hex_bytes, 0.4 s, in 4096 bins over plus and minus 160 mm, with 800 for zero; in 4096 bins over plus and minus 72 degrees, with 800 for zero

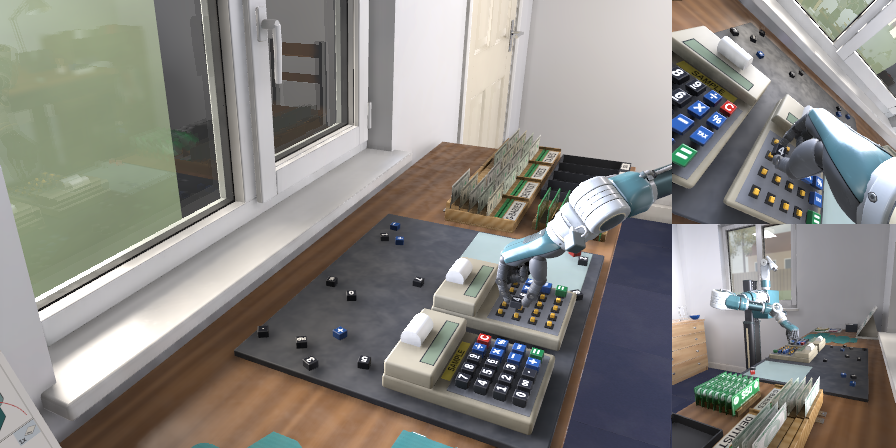R 319 576 931, 0 100 0, -88 0 47, 5, tips 15 33 124, 15 63 125, 7 44 63, -10 42 56, -22 42 51. Base. Camera 1413, -1 42 91, 100 1 0

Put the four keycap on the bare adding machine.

80C7EF8207FF7FF806FFF800800800800800800800800800800800800800800800800800800
